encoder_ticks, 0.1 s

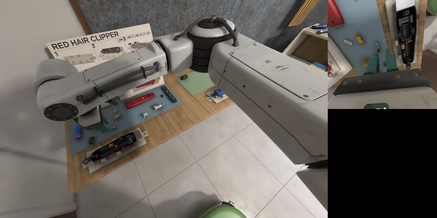R joints 14 88 -97 106 86 -84 5, 787 273 916, 0 0 -100, -100 6 0, 22. Torso joints 394. Base. Head -28 54. Camera 506 161 1305, 51 -27 -81, -47 -88 0
2213,3053,944,3259,3032,1094,2110,22,394,0,0,2048,1730,2667

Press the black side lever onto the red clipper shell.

2200,3034,928,3216,3012,1108,2088,22,393,0,0,2048,1730,2667
